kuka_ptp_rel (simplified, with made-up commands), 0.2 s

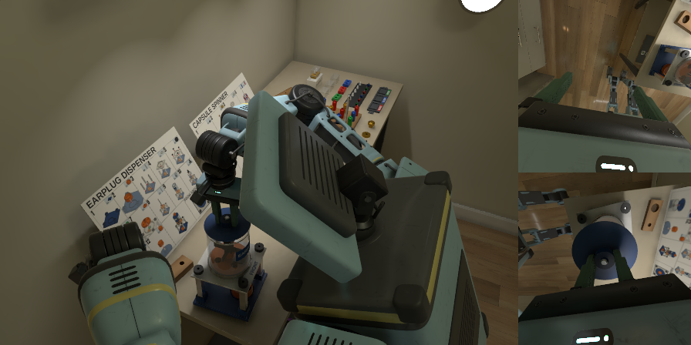R joints 139 24 -90 102 -64 95 -17, 427 -64 290, -6 -1 -100, 99 11 -6, 32. L joints 11 135 35 113 135 -84 41, 398 291 356, 0 -1 -100, 0 -100 1, 110. Torso joints 410. Base. Camera 41 583 1048, 33 -70 -63, -91 -43 1

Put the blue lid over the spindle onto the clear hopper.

R: PTP_REL {A1 -0.27, A2 0.10, A3 -0.13, A4 0.23, A5 -0.28, A6 -0.23, A7 0.05}
R: GRIP(23.0)
L: PTP_REL {A1 -0.04, A2 0.05, A3 0.03, A4 -0.03, A5 0.02, A6 0.01, A7 0.01}
